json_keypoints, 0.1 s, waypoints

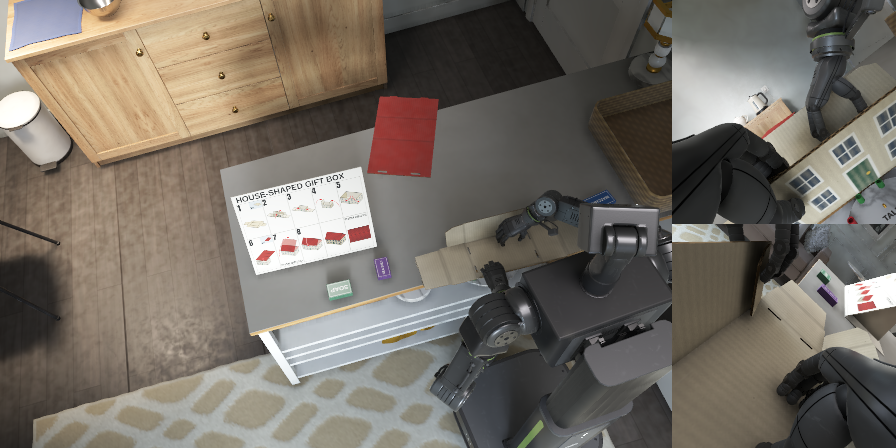R 448 -85 755, 0 0 -100, 12 99 0, 44, tips 12 11 104, 18 68 106, 3 68 105, -11 68 102, -23 70 92. L 346 23 795, 48 -16 -86, -87 8 -49, 13, tips 13 -27 104, 17 -54 105, 3 -51 105, -11 -49 103, -24 -51 92. Base. Camera -323 552 2518, 51 -6 -86, -30 -95 -12
{"right": {"points": [447.8, -85.1, 875.0, 444.4, -116.8, 755.0, 452.3, -53.0, 755.1], "thumb": [12.1, 10.9, 104.3], "index": [17.5, 67.8, 105.6], "middle": [3.3, 67.7, 105.4], "ring": [-10.7, 67.8, 102.1], "little": [-22.6, 70.1, 91.9]}, "left": {"points": [288.8, 42.0, 898.5, 332.2, 24.7, 786.7, 360.3, 22.0, 802.8], "thumb": [12.5, -27.1, 103.8], "index": [17.2, -53.6, 104.9], "middle": [3.4, -51.0, 104.8], "ring": [-10.8, -49.2, 102.6], "little": [-23.8, -50.8, 91.6]}, "base": [0.0, 0.0, 0.000]}

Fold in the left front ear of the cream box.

{"right": {"points": [447.3, -83.4, 863.1, 442.3, -120.4, 744.1, 450.7, -53.0, 742.2], "thumb": [12.8, 11.8, 104.4], "index": [18.4, 74.6, 105.4], "middle": [2.6, 68.5, 107.3], "ring": [-10.8, 68.0, 102.6], "little": [-22.7, 69.3, 91.2]}, "left": {"points": [287.7, 49.7, 913.7, 312.7, 33.7, 791.4, 378.3, 27.6, 829.2], "thumb": [12.6, -3.9, 103.5], "index": [17.1, -79.2, 103.6], "middle": [3.4, -70.9, 104.8], "ring": [-10.8, -70.6, 102.6], "little": [-23.4, -72.5, 92.2]}, "base": [0.0, -0.2, 0.000]}
